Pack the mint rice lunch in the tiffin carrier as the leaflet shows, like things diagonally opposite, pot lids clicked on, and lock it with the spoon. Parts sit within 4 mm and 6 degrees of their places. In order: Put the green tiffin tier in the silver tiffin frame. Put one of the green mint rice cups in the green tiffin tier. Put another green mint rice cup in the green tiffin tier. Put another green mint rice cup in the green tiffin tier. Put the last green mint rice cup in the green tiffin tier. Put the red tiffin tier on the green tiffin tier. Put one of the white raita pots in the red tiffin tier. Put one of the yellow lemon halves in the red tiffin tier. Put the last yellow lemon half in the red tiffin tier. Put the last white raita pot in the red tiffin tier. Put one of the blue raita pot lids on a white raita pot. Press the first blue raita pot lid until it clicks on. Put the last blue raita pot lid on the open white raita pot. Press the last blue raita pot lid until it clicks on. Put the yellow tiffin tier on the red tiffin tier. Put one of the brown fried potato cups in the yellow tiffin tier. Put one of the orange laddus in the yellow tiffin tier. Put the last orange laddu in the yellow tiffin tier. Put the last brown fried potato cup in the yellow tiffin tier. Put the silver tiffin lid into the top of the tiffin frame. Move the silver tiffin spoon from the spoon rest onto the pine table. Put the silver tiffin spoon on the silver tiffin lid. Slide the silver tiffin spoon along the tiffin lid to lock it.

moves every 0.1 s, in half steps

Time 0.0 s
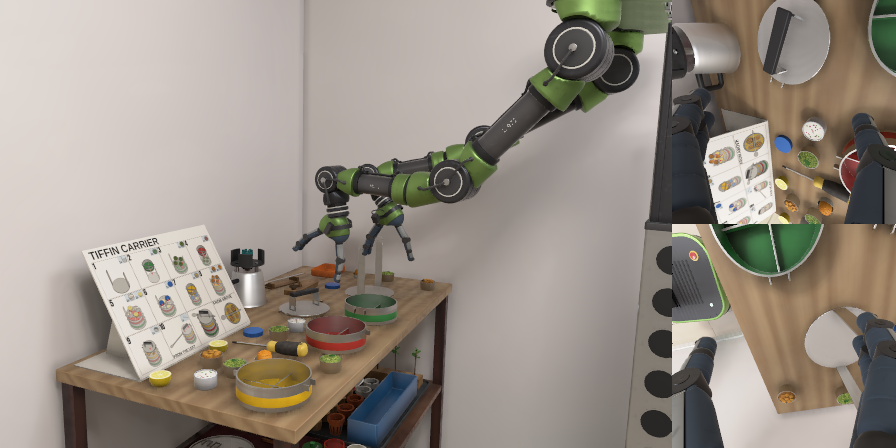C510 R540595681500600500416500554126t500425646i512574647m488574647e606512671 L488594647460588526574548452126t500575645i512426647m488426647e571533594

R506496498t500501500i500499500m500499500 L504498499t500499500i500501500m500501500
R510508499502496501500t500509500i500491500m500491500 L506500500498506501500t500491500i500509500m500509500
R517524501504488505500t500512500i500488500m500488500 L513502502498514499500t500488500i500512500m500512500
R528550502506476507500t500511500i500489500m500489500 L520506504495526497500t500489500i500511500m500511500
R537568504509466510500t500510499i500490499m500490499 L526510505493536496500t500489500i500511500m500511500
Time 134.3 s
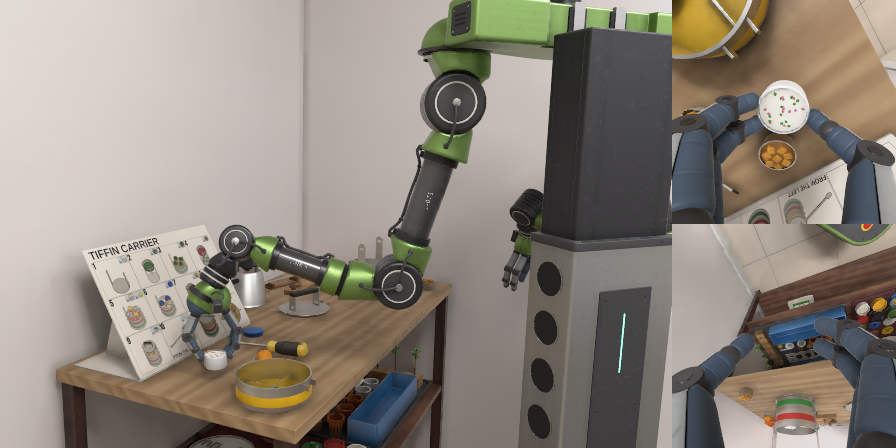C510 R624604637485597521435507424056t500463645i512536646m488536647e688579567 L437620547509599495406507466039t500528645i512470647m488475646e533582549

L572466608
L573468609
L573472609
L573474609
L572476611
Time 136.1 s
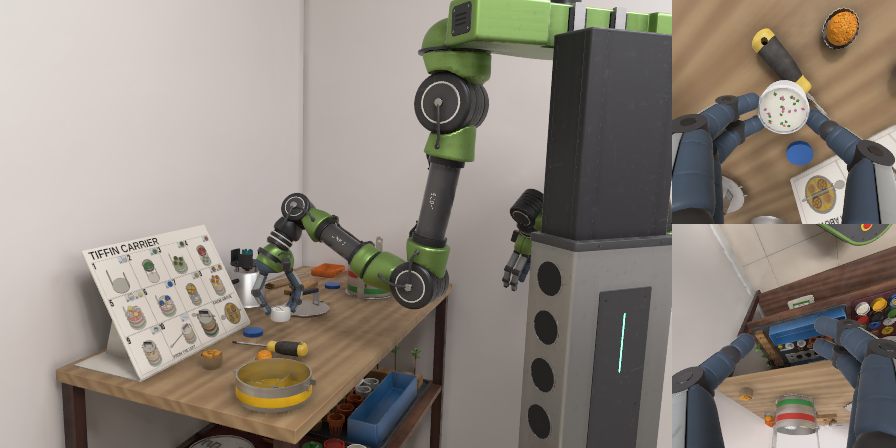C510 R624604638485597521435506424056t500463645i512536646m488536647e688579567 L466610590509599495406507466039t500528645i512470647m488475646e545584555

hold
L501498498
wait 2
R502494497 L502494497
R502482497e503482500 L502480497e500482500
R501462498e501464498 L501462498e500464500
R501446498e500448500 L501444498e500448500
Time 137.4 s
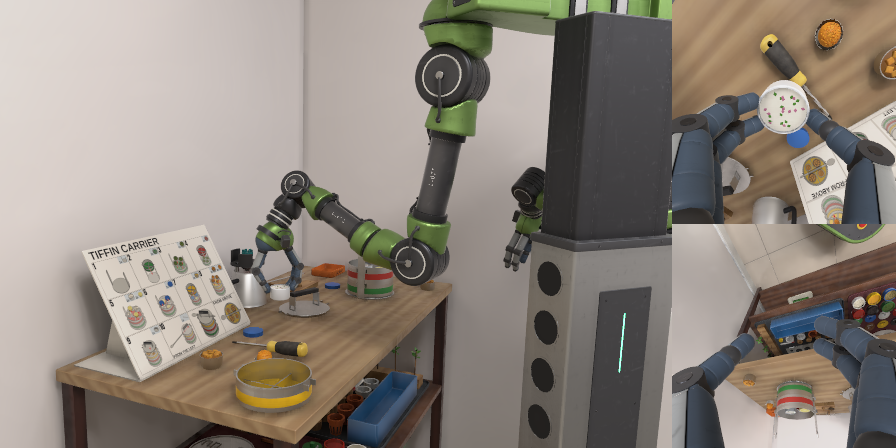C510 R624590638485597521435506424056t500463645i512536646m488536647e688565567 L466596590509599495406507466039t500528645i512470647m488475646e545571555

hold
R501498498
hold
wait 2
B505495500
B513488500
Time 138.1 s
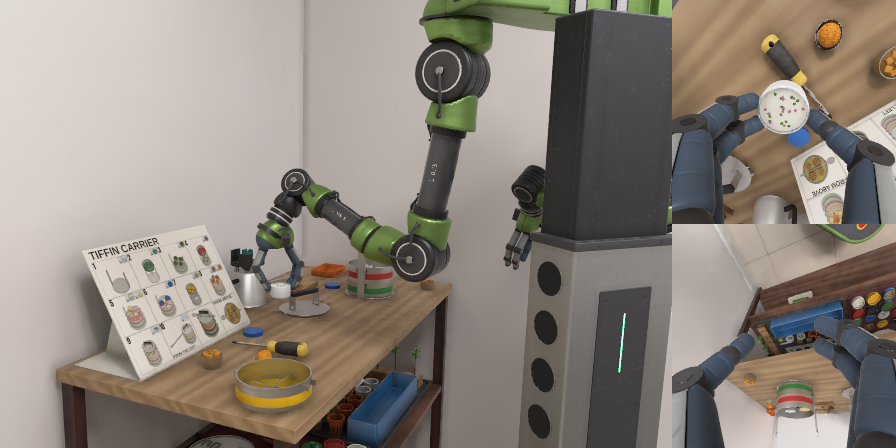C510 R624589638485597521435507424056t500463645i512536646m488536647e688564567 L466596591509599495406507466039t500528645i512470647m488475646e545570555

B522478500
B530470500
B537463499
B542458499
B546454499
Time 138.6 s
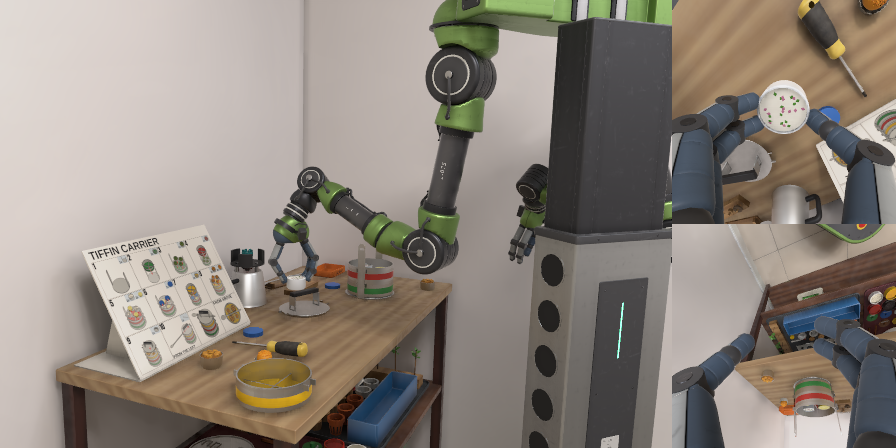C510 R634589658485597521435506424056t500463645i512536646m488536647e698564587 L476595611509599495406507466039t500528645i512470647m488475646e554570576

B548451500
L500498497 B549451500
B547452500
B545455499
B540460499
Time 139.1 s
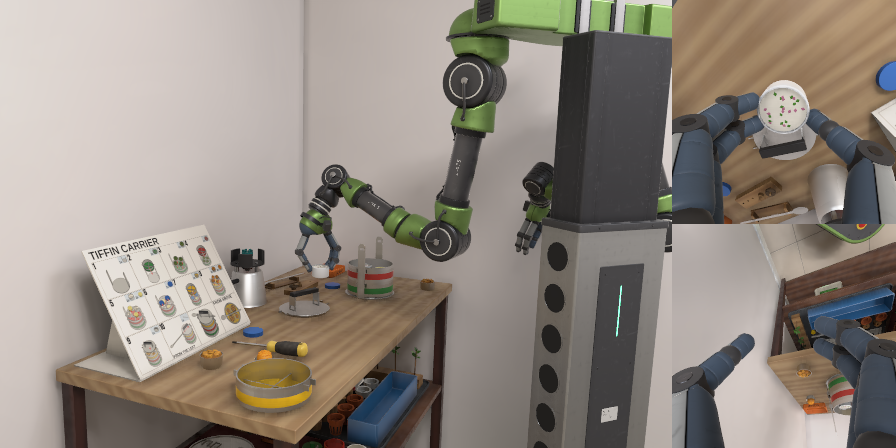C510 R648589690485597521435506424056t500463645i512536646m488536647e712564619 L490596643509599495406507466039t500528645i512470647m488475646e569570607

B535466499
B527473500
B519480500
B510489500
hold
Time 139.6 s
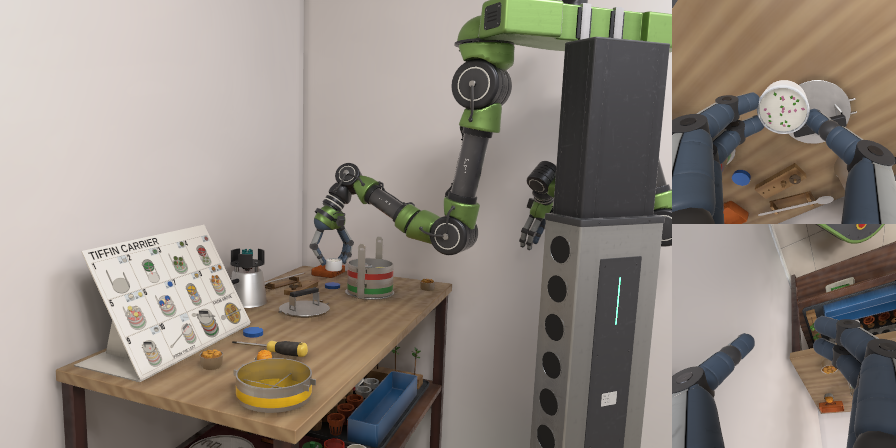C510 R656589707485597521435506424056t500463645i512536646m488536647e720564635 L498595660509599495406506466039t500528645i512470647m488475646e577570624

hold
hold
hold
hold
hold
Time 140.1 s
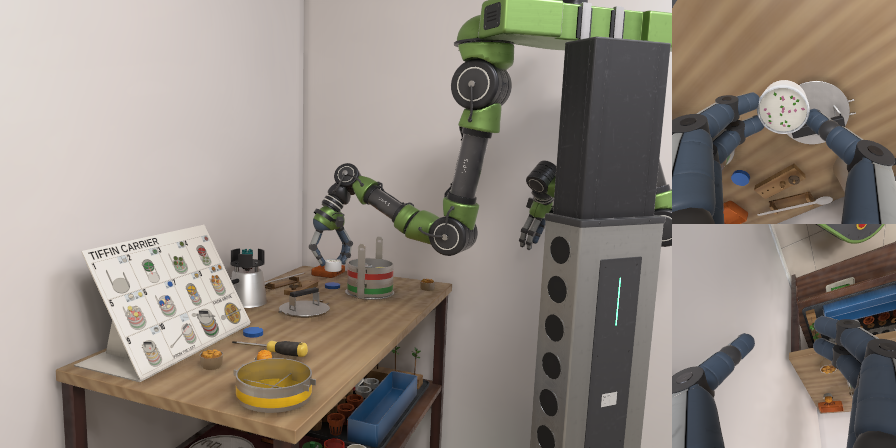C510 R655589706485597521435507424056t500463645i512536646m488536647e720564635 L498596659509599495406507466039t500528645i512470647m488475646e576570624

hold
hold
hold
L506488522
L513478549500502500500
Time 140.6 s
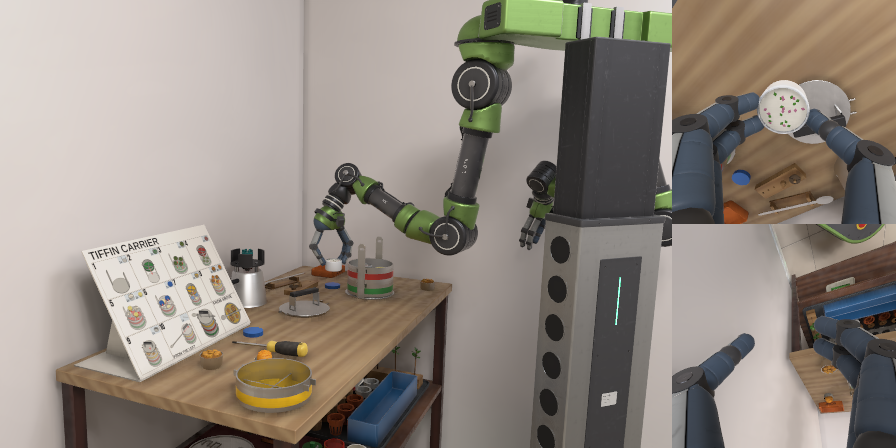C510 R656589706485597521435506424056t500463645i512536646m488536647e720564635 L498595660509599495406507466039t500528645i512470647m488475646e576570624

L522462585498504499500
L527454609498506499500
L529448626500506497500
L533446631501506498500
L536450633501508498500
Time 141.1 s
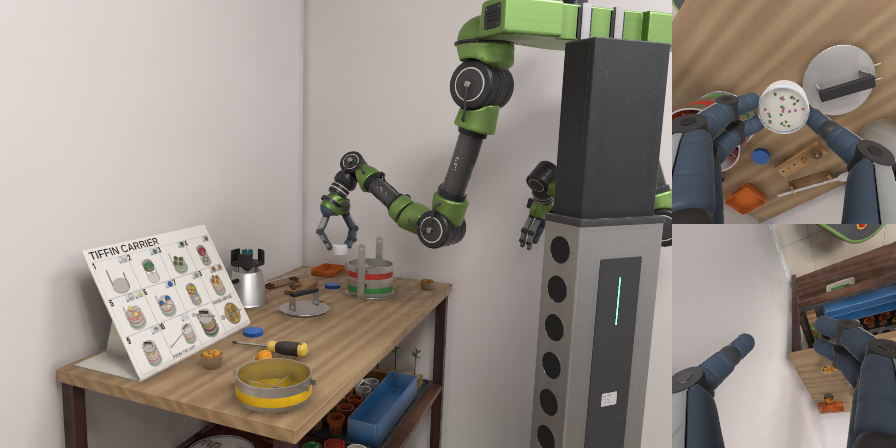C510 R656589706485597521435506424056t500463645i512536646m488536647e720564635 L503587681510599494405507469039t500528645i512470647m488475646e569567635

L539454633502508501500
L546464633502508501500
L556476630504508501500
L571500612504504501500
L585526587504500501500
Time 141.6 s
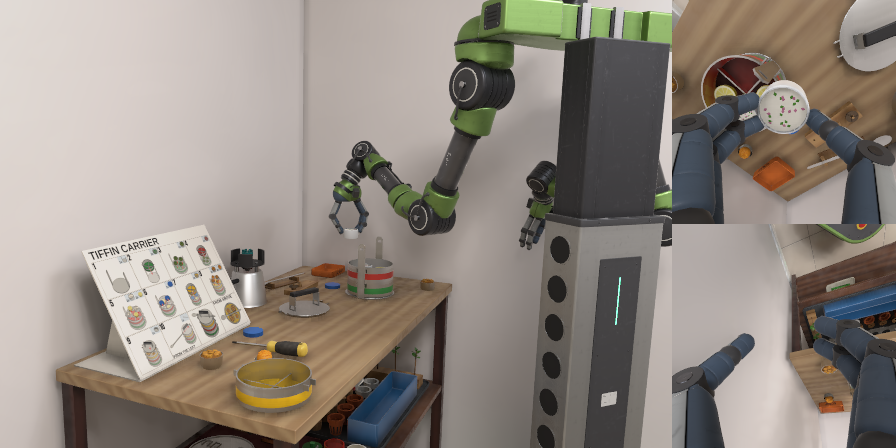C510 R656589706485597521435506424056t500463645i512536646m488536647e720564635 L513581708509599494404507474039t500528645i512470647m488475646e567562650

L593554546502492501500
L593572509500486500500
L580570482500482500500
L560556472501484498500
L535534479
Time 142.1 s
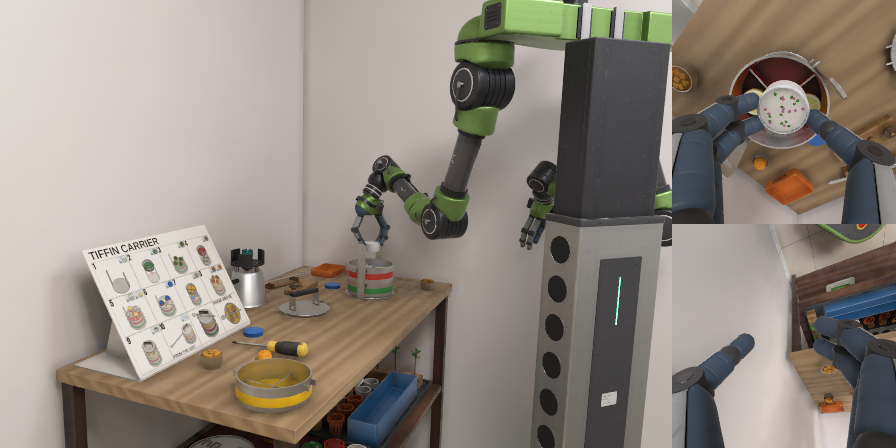C510 R656589706485597521435506424056t500463645i512536646m488536647e720564635 L530593712508600495406506466039t500528645i512470647m488475646e575565646

L517516487
hold
L501500498498500499500
hold
hold
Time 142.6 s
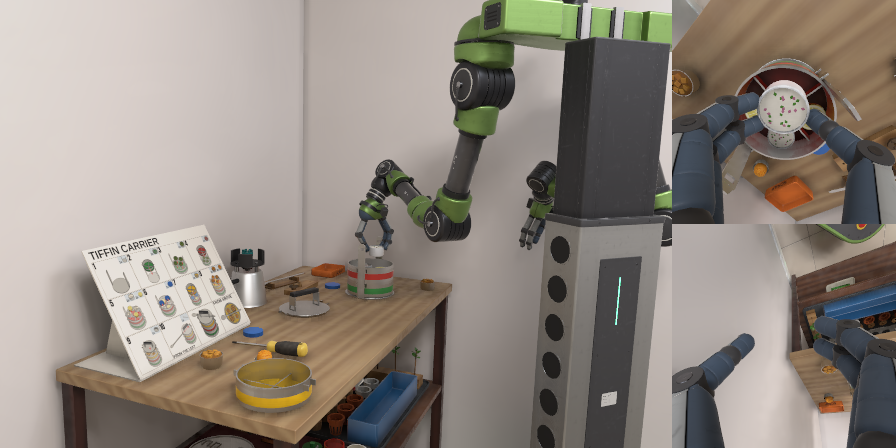C510 R656589706485597521435506424056t500463645i512536646m488536647e720564635 L532595711509599495407507465039t500528645i512470647m488475646e576566644

hold
L500516497
L500536497
L501552496
L501558496
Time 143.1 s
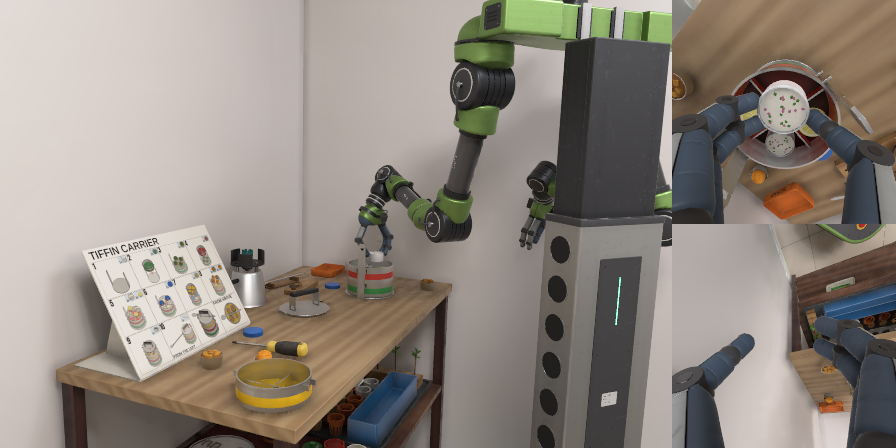C510 R656589706485597521435506424056t500463645i512536646m488536647e720564635 L532601711510599495407507465039t500528645i512470647m488475646e576566643

L500558497
L501558498
L501550498
L501542498t500494499i500508498m500503500
L501526498t500498500i500503500m500501500
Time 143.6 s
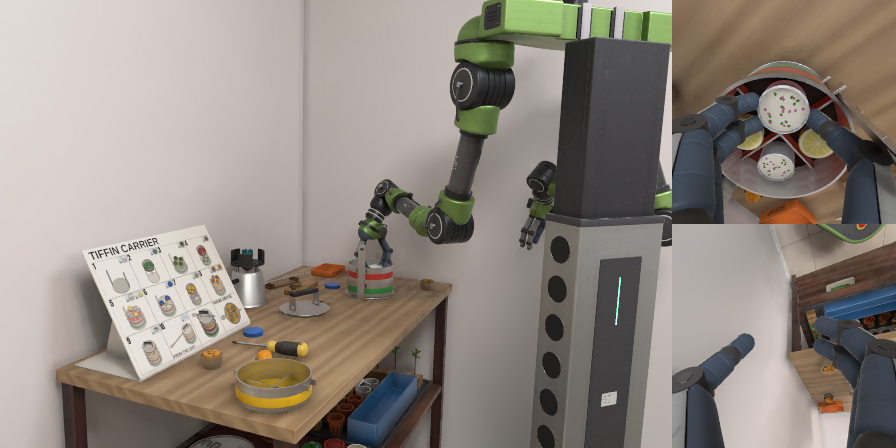C510 R656589706485597521435506424056t500463645i512536646m488536647e720564635 L532612711509599495407507465039t500529645i512470646m488475646e577567641

Lt500501500i500499500m500499500
Lt500502500i500498500m500498500
Lt500503500i500497500m500496500
Lm500497500
Li500499500
hold
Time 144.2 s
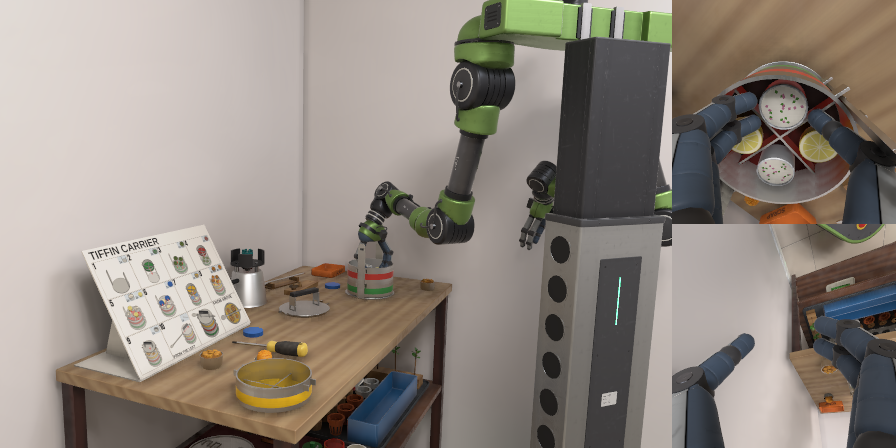C510 R656589706485597521435506424056t500463645i512536646m488536647e720564635 L532613711509599495407507465046t500532645i512467647m488471646e577567641

Li500501500
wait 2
L500474497
L500450497
L497430500
L490426503
L469418505501502498500
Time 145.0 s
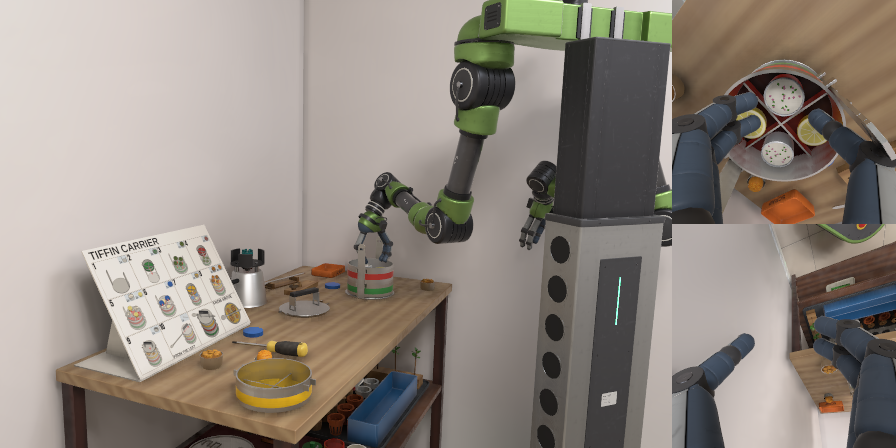C510 R656589706485597521435506424056t500463645i512536646m488536647e720564635 L532604711509599495407507465046t500532645i512468647m488471646e577566642

L445408504501504498500t500504500i500497500m500495500
L420406491504506498500t500511500i500490500m500488500
L404412469
L397430441504504498500m500492500
L396450419504502501500
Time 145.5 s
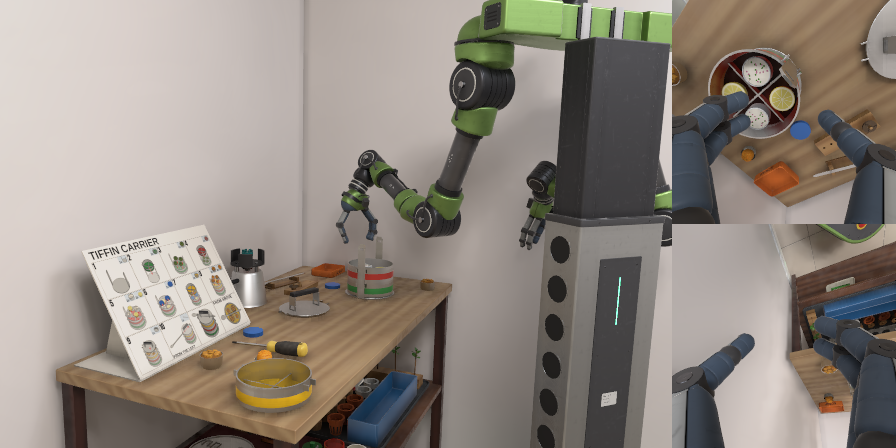C510 R656589706485597521435506424056t500463645i512536646m488536647e720564635 L516587708511599497406509468066t500542645i512459647m488460646e569563647

L399472401506500502500
L405490390505498504500
L411506385
L415516383502496504500
L419526381504496505500
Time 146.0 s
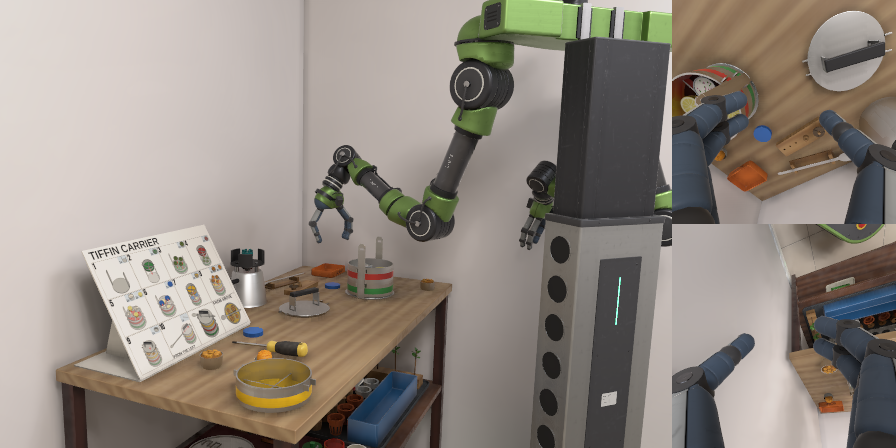C510 R656589706485597521435506424056t500463645i512536646m488536647e720564635 L496584687510600500406510467067t500543645i512458647m488459646e564565639

L422532380504494505500
L424540380502494507500
L426542381502494507500
L429548383502494507500
L431550382502494507500
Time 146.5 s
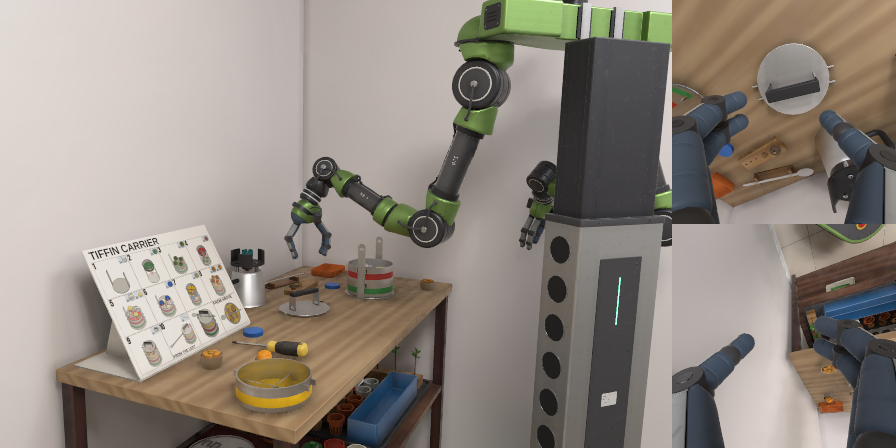C510 R656589706485597521435506424056t500463645i512536646m488536647e720564635 L480592663507600503407507464067t500543645i512458647m488459646e563566629

L431554385501494506500
L431558385501494506500
L433560386501494506500
L433562386502494507500
L434564387501492508500
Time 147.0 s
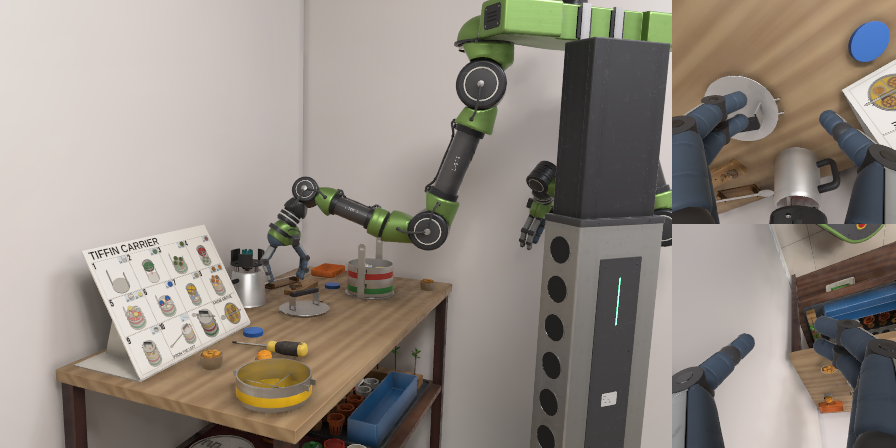C510 R656589706485597521435506424056t500463645i512536646m488536647e720564635 L465605640503600505409505460067t500543645i512458647m488459646e560566623

L435564390501492508500
L435564393500492507500
L439562398501494506500
L448554415501494506500
L461542434
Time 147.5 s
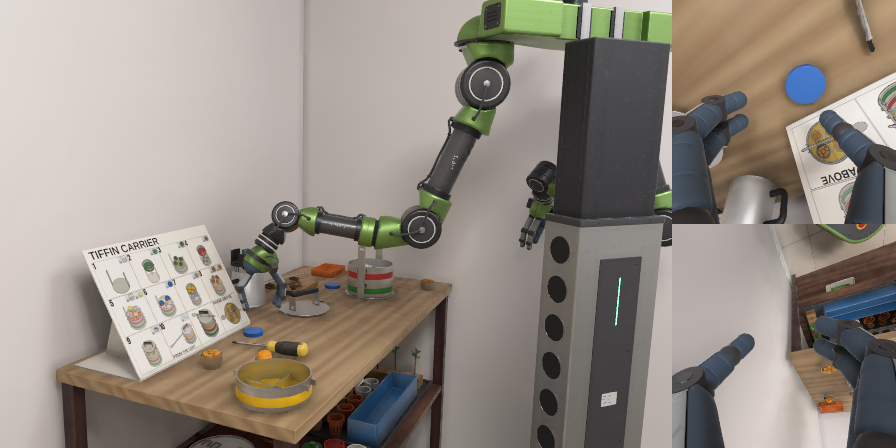C510 R656589706485597521435506424056t500463645i512536646m488536647e720564635 L451618619500600506410502455067t500543645i512458647m488459646e553564618

L477524461
hold
hold
hold
L503498500
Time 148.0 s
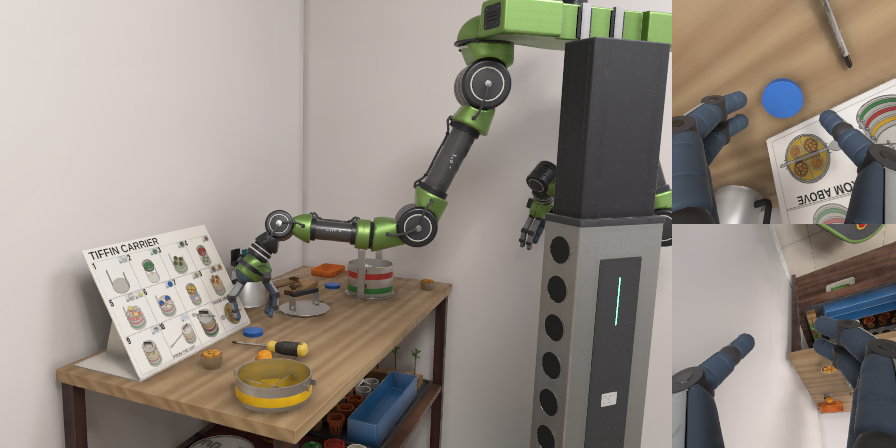C510 R656589706485597521435506424056t500463645i512536646m488536647e720564635 L448621614498600506411501455067t500543645i512458647m488459646e551563617

hold
hold
hold
L504496501
hold
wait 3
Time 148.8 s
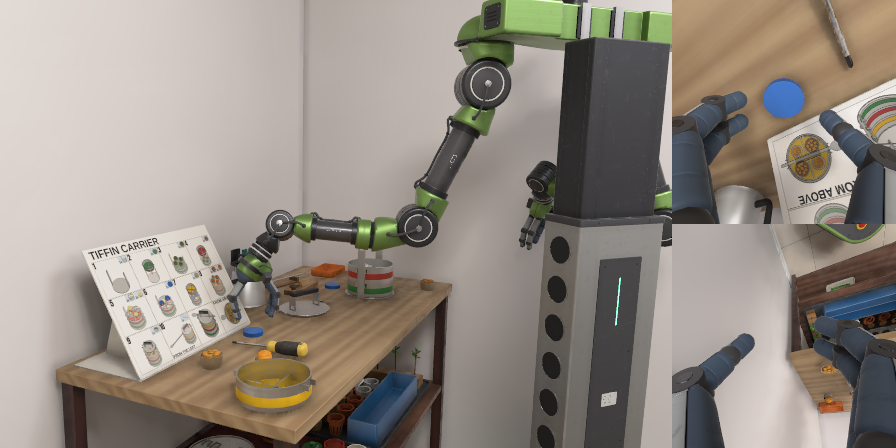C510 R656589706485597521435506424056t500463645i512536646m488536647e720564635 L448621614498600506411501455067t500543645i512458647m488459646e551563617

L500516500
L499532502
L500546503
L502546501
L503544500
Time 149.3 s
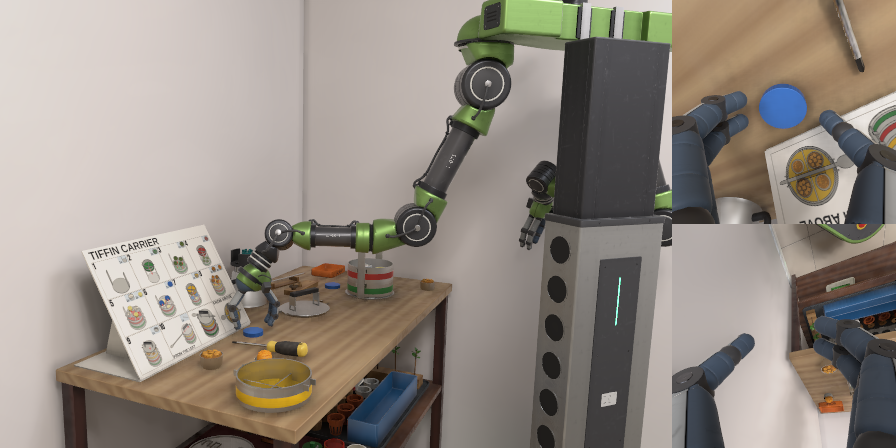C510 R656589706485597521435506424056t500463645i512536646m488536647e720564635 L448628615498600506411501455067t500543645i512458647m488459646e550563617

L501538498
L503526500
L503512500
hold
Lt500496500i500504500m500504500
Lt500495500i500505500m500505500
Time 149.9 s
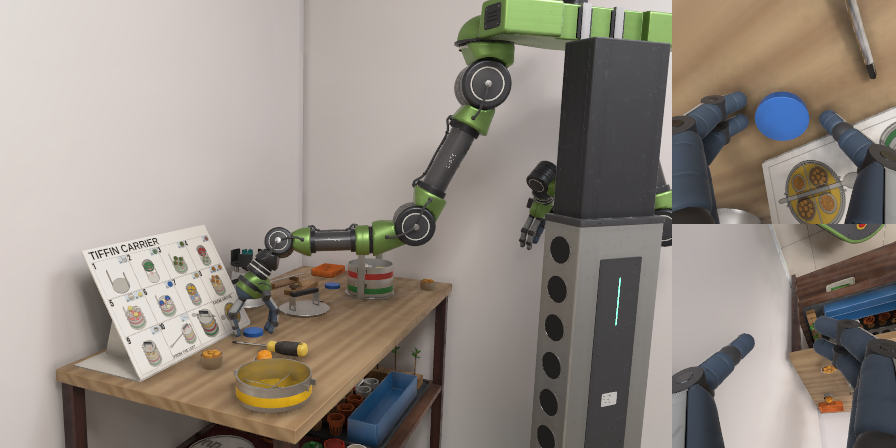C510 R656589706485597521435506424056t500463645i512536646m488536647e720564635 L447632615498600506411501455067t500542645i512458647m488459646e549562617

Lt500495500m500505500
Lt500495500i500505500m500505500
Lt500495500i500505500m500505500
Lt500495500i500505500m500505500
Lt500495500i500505500m500505500
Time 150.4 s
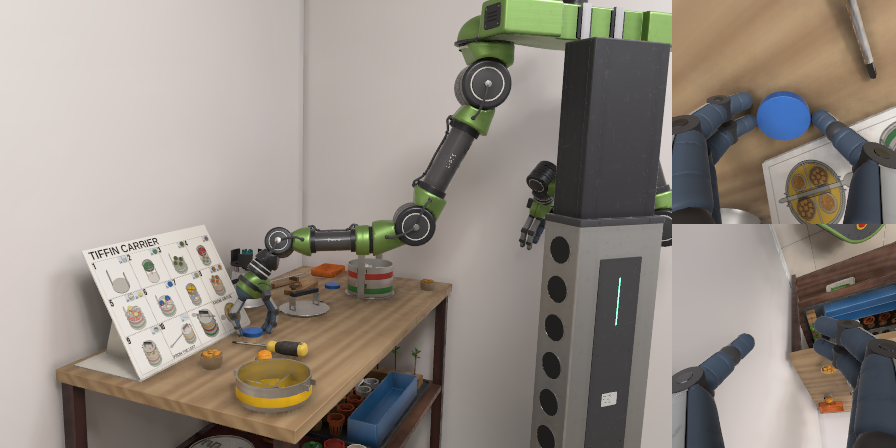C510 R656589706485597521435506424056t500463645i512536646m488536647e720564635 L447632615498600506411501455053t500535645i512463647m488467646e549562617

Lt500495500i500505500m500505500
Lt500495500i500505500m500501500
Lt500501500i500505500
Lt500501500i500505500
Li500505500
Li500505500
Li500505500
Li500505500
Li500505500
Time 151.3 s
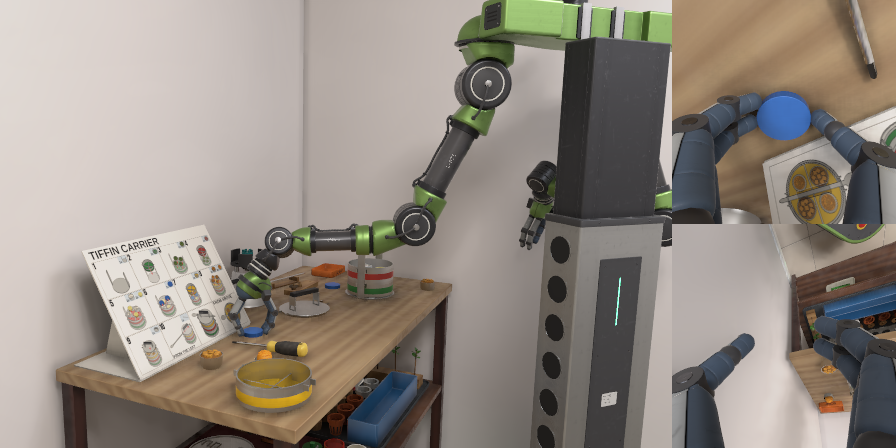C510 R656589706485597521435506424056t500463645i512536646m488536647e720564635 L448632615498600506411501455047t500534646i512472647m488468647e549562617

Li500505500
Li500505500
Lt500498500i500501500
Lt500493499i500504499m500504499
Lt500490498i500507498m500507499
Lt500490498i500508498m500508499
Lt500490498i500509498m500509499
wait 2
L503496500
L503490500
L503478500
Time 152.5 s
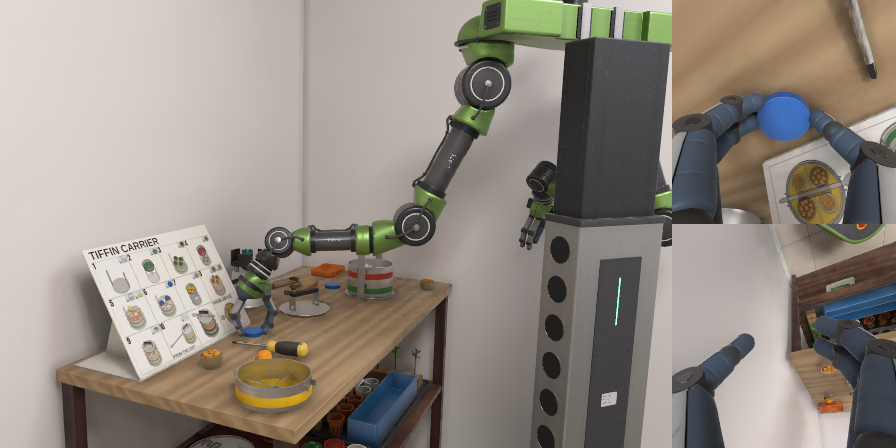C510 R656589706485597521435506424056t500463645i512536646m488536647e720564635 L448632615498600506411501455044t500532645i512474646m488469647e550563617

L504466505
L513454527
L524448552
L537444582500502500500
L546444606
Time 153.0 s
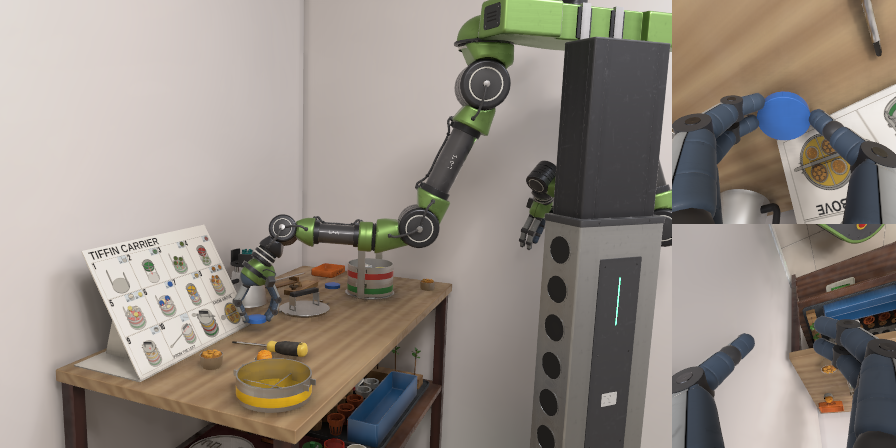C510 R656589706485597521435506424056t500463645i512536646m488536647e720564635 L450624622498600506411501455044t500532645i512474646m488469647e553564619

L554446619
L558450624500504500500
L561454627501504498500
L561456627501504498500
L564460626501504498500
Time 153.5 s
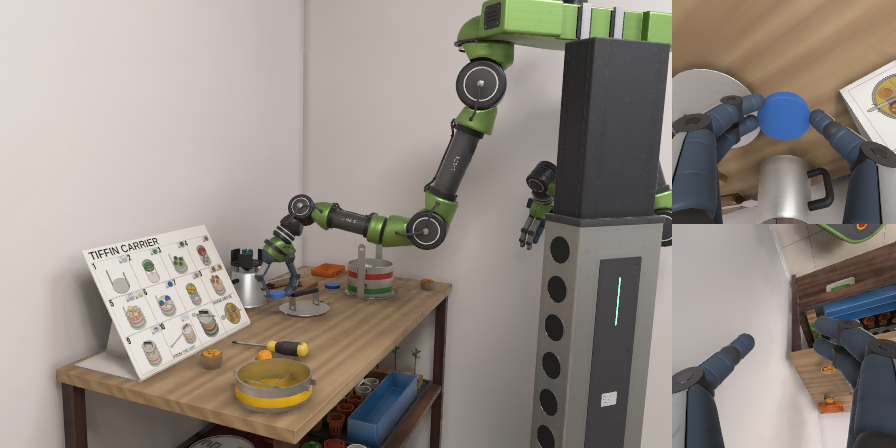C510 R656589706485597521435506424056t500463645i512536646m488536647e720564635 L462614647498600506410501457044t500532645i512474646m488469647e561566625

L564462626501504498500
L568464624501504498500
L569466625501504498500
L572468622501506498500
L573468623500506500500
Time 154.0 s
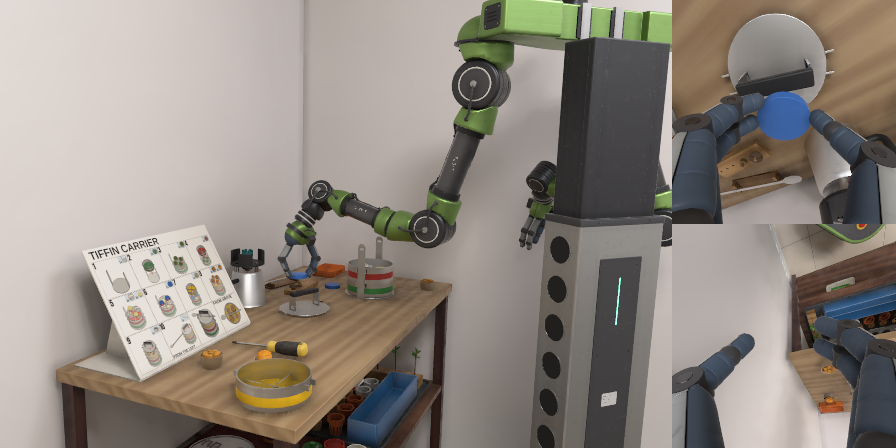C510 R656589706485597521435506424056t500463645i512536646m488536647e720564635 L475607672499600506409501459044t500532645i512474646m488469647e564566631

L574470622500506500500
L577472621500506500500
L581474619501506498500
L585478617501506498500
L589480615501506498500
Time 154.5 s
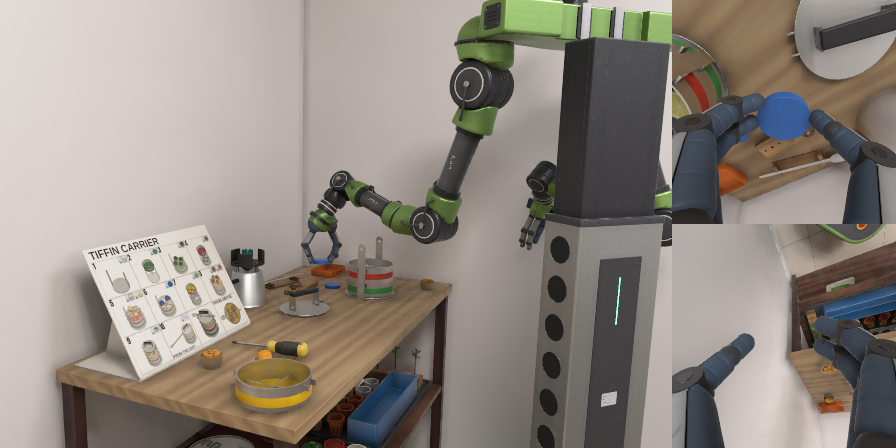C510 R656589706485597521435506424056t500463645i512536646m488536647e720564635 L492602697499600506407501463044t500532645i512474646m488469647e566565639

L591482612500508500500
L597484608500508500500
L601486602500510500500
L607490594501510498500
L608494582501512498500
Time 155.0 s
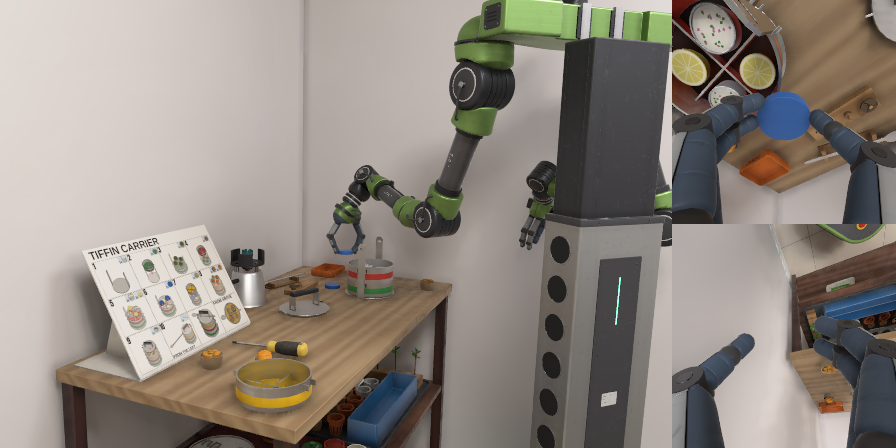C510 R656589706485597521435506424056t500463645i512536646m488536647e720564635 L511599719499600505405501469044t500532645i512474646m488469647e570563648

L595496563502510501500
L576498541502508501500
L549498521
hold
hold
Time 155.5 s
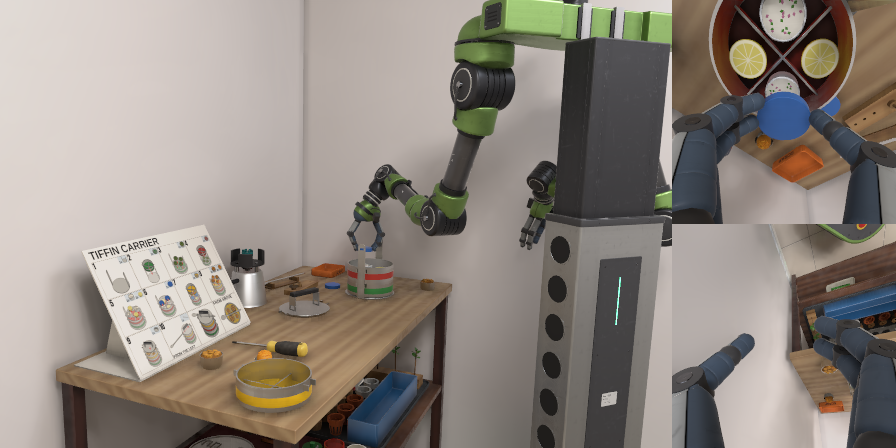C510 R656589706485597521435506424056t500463645i512536646m488536647e720564635 L526599728499600506404500474044t500532645i512474646m488469647e574563651

hold
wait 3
L500500497
hold
hold
L501516496500502500500
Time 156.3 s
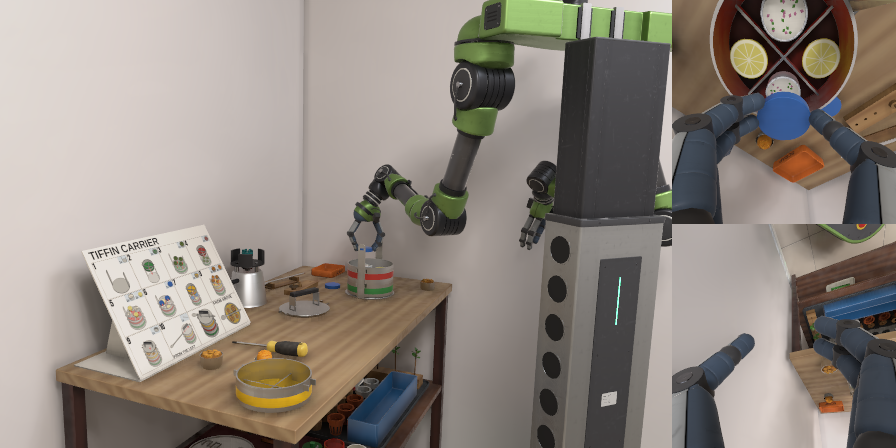C510 R656589706485597521435506424056t500463645i512536646m488536647e720564635 L526599728499600506403501474044t500532645i512474646m488469647e574563651

L503530492
L505544494501502498500
L504546495
L501544498
L500538500
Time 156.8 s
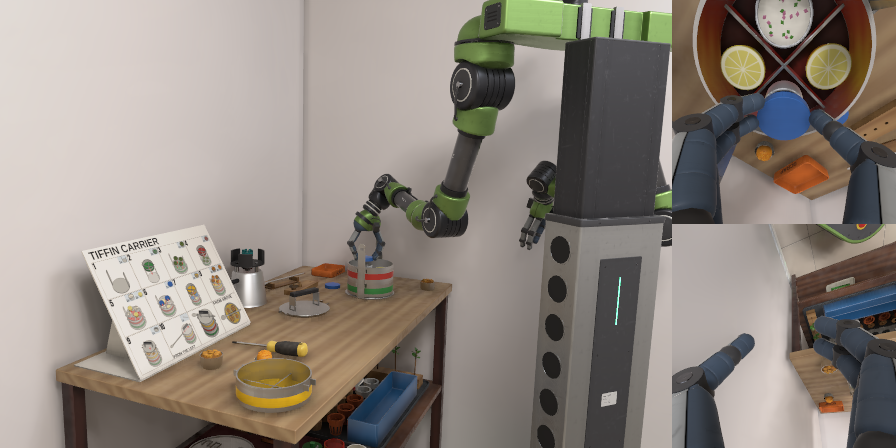C510 R656589706485597521435506424056t500463645i512536646m488536647e720564635 L526607727500600506403502475044t500532645i512474646m488469647e575564649

L500534500
L501526498t500493499i500505499m500507499
L501518498t500498500i500502500m500502500
Lt500501500i500499500m500499500
Lt500502500i500498500m500498500
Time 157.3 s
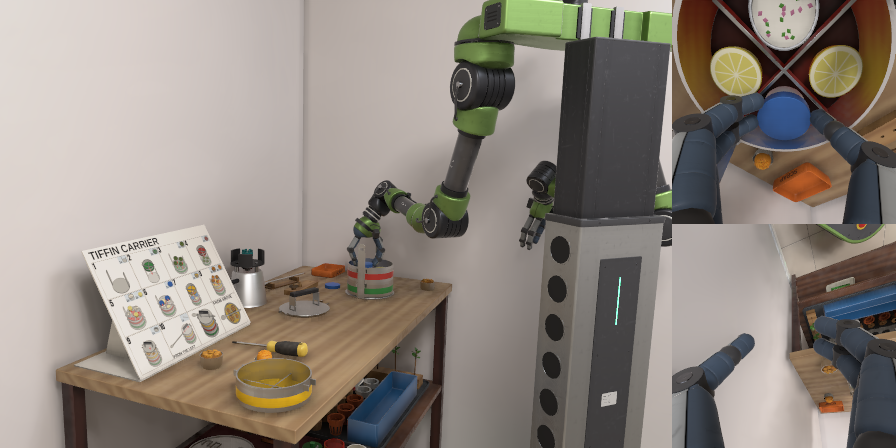C510 R656589706485597521435506424056t500463645i512536646m488536647e720564635 L526612728500600506403502475046t500534645i512473647m488468647e575564648

Lt500503500i500497500m500497500
Lm500497500
Li500496500m500498500
Lt500499500i500495500m500499500
L500496497t500499500
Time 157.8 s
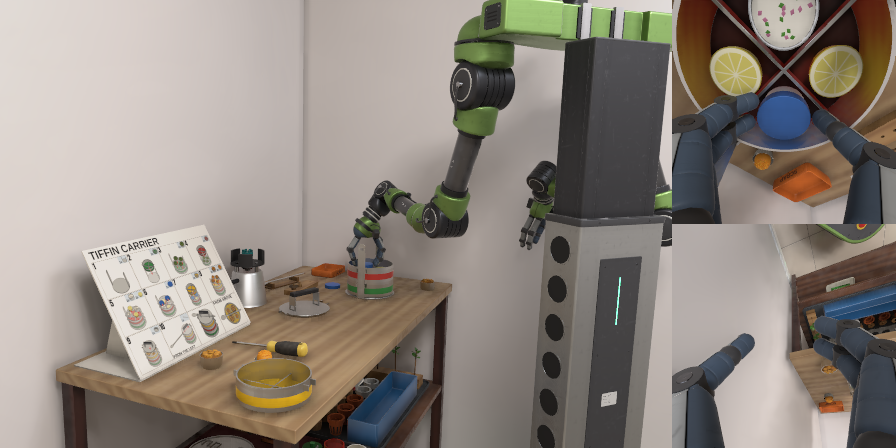C510 R656589706485597521435506424056t500463645i512536646m488536647e720564635 L526612728500600507403501475052t500536645i512468647m488465647e575564648

L500482497i500497500
L500470497
L501472498
L501482498
hold
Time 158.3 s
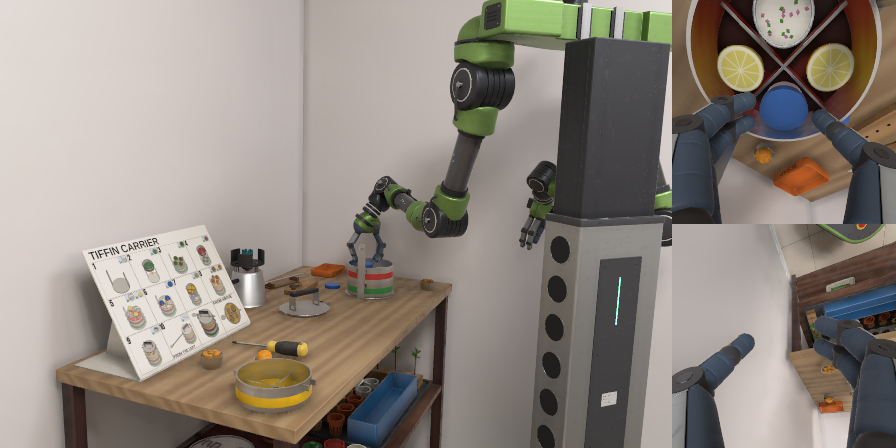C510 R656589706485597521435506424056t500463645i512536646m488536647e720564635 L526608727500600507403501475053t500535645i512466647m488465647e575564649

hold
hold
L500498500497504500500t500496500i500504500m500505500
L499498502497508500500t500488500i500512500m500512500
L498498503496514499500t500488500i500512500m500513500
L498498503496518499500t500488500i500512500m500513500
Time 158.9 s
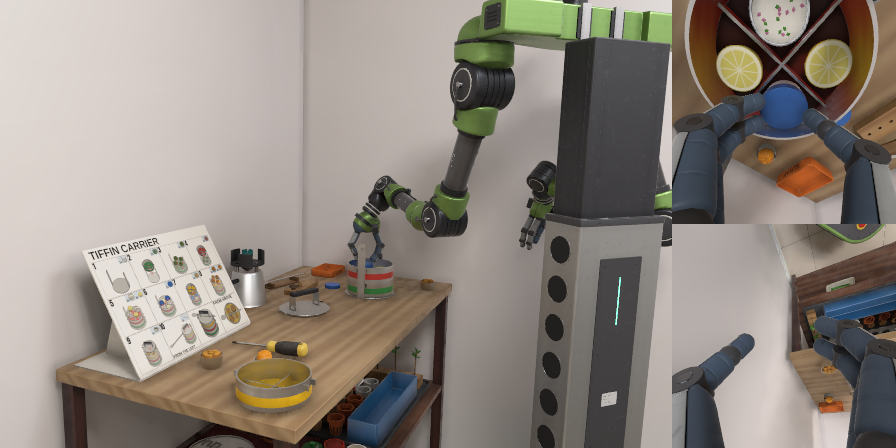C510 R656589706485597521435506424056t500463645i512536646m488536647e720564635 L526608728500600505402501480031t500525646i512476647m488476647e575564649

L496498502496522499500t500491500i500508500
L496498502496522499500t500491497i500507498m500507498
L495498504496522499500t500497500i500503500m500504500
L496498505494520498500t500495499i500504499m500505499
L498498503496518499500t500485494i500513496m500513496
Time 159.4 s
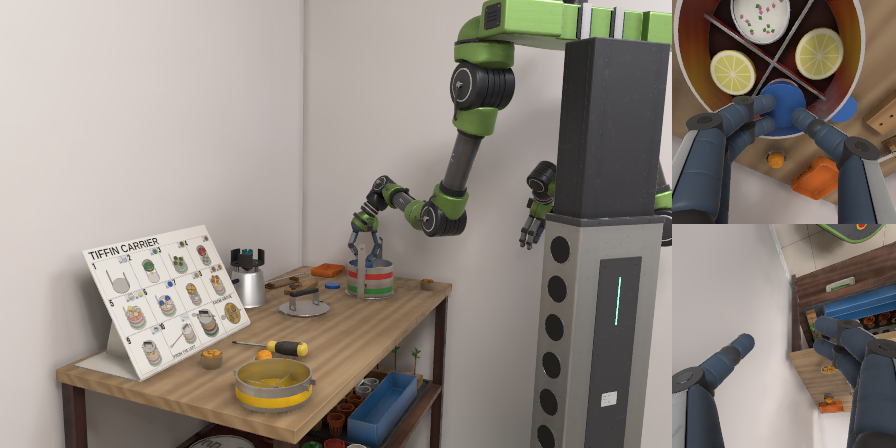C510 R656589706485597521435506424056t500463645i512536646m488536647e720564635 L525608729501600501400501495013t500515644i512484646m488485646e574563650

L499498502496512499500t500498499i500502499m500503499
L500498500498508499500t500490496i500509497m500509497
L500498500500504500500t500508504i500496502m500495502
hold
Lt500504504i500498503m500499503
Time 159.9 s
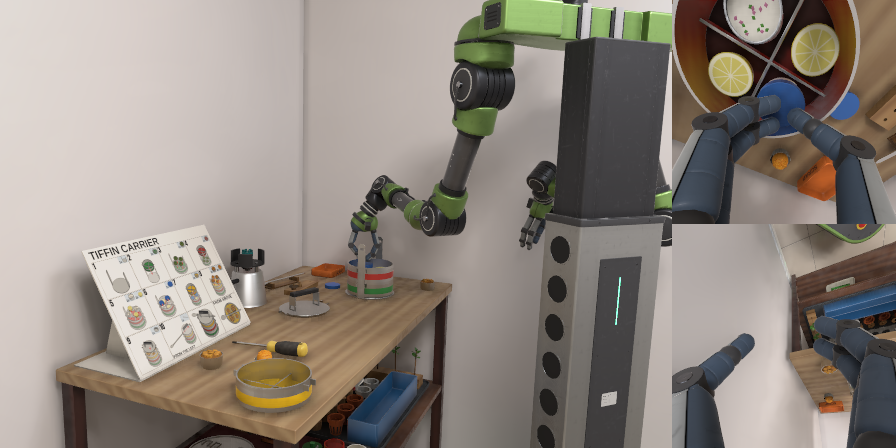C510 R656589706485597521435506424056t500463645i512536646m488536647e720564635 L525608729502600499400502499008t500513645i512488645m488488646e574563650

Lt500498501i500502501m500502501
Lm500504500
Lt500495500i500505500m500505500
Lt500496500i500504500m500505500
Lt500496500i500504500
